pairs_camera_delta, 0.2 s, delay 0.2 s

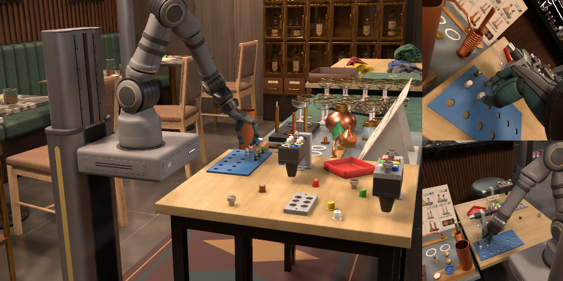R 117 3 1710, 3 97 26, 92 7 -37, 21, tips 12 23 105, 20 56 106, 5 56 106. Base. Camera 488, -3 -97 -25

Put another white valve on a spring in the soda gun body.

position x=+0 y=+3 z=+0 rotation rx=+0.1 ry=+0.0 rz=+0.0 grip=+1 thumb thumb_x=+0 thumb_y=+0 thumb_z=+0 index index_x=+0 index_y=+0 index_z=+0 middle middle_x=+0 middle_y=+0 middle_z=+0 | base forward=+0 left=+0 turn_left=+0.0
